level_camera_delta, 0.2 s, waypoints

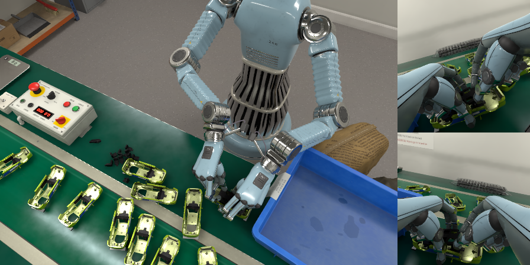R 55 836 354, 42 86 -28, -48 -5 -87, 0, tips 18 71 128, 16 107 127, 6 60 80, -10 64 58, -22 63 51. L 84 863 337, -39 91 16, 47 5 88, 49, tips 15 -54 128, 25 -120 128, 7 -120 128, -10 -64 58, -22 -63 51. Camera 898, -1 82 57, 100 1 0

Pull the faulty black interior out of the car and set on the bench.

R500498500500500500501t498507498i502491498m502501494r500500500l501500500 L499502501500500500485t501484499i499513499m500513497r499500501l500501500
